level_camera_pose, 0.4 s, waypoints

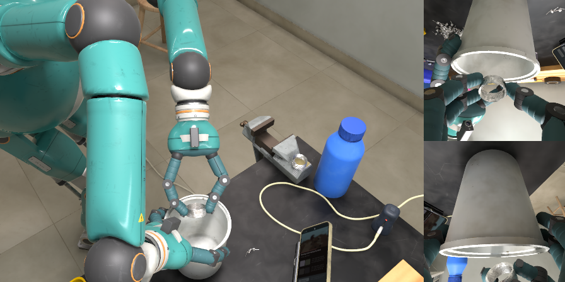R -32 624 332, 36 74 57, -85 0 53, 106, tips 0 -63 146, 12 59 146, -12 61 146. L -24 573 362, 5 63 -78, 99 4 9, 27, tips 0 22 145, 12 -22 147, -12 -23 147. Camera 738, 0 75 67, 100 0 0
R492656333536574557415500553106t500500500i500500500m500500500 L494643340505563422599504509027t500500500i500500500m500500500

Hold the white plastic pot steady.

R492656333536574557415500553104t500501500m500499501 L494643341505563423599504510028t500501500i500499500m500499500
